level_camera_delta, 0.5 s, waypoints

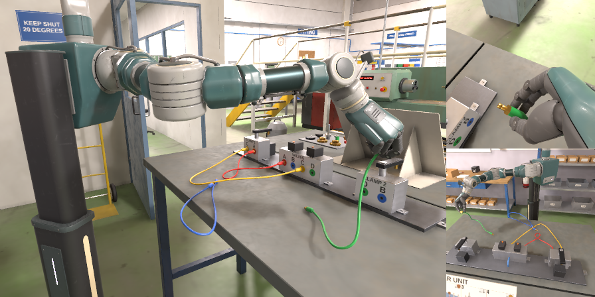R 361 179 643, 30 80 52, 65 24 -73, 8, tips 14 35 124, 23 57 125, 6 58 125, -10 43 56, -22 42 50. Base. Camera 415, -1 26 97, 100 2 0

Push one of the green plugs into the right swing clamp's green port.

R514506474496502499492t504525490i498487495m500488494r500500500l500500500 B500500500
